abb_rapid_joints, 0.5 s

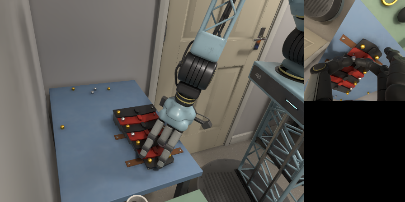R joints -12 34 9 128 -45 18 10, 566 139 55, 13 -10 -99, 61 79 0, 6, tips 0 -17 158, 30 94 176, 0 12 160, -30 100 175. Torso joints 524. Camera 743 665 555, -17 -83 -54, -99 13 11
MoveAbsJ [-11.6,34.4,9.1,127.8,-45.3,18.2,9.7], vmax, fine, tool0;
g_MoveTo 5.9;
Set_thumb [0.0,-17.1,158.4];
Set_index [30.3,94.3,176.1];
Set_middle [0.0,12.1,160.3];
Set_ring [-30.3,100.1,174.5];
Set_torso [523.9];

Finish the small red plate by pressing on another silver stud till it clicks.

MoveAbsJ [-13.4,36.1,6.9,127.7,-46.7,16.3,11.3], vmax, fine, tool0;
g_MoveTo 0.0;
Set_thumb [0.0,-9.2,153.4];
Set_index [30.3,94.2,176.2];
Set_middle [0.0,0.6,153.9];
Set_ring [-30.3,100.6,174.3];
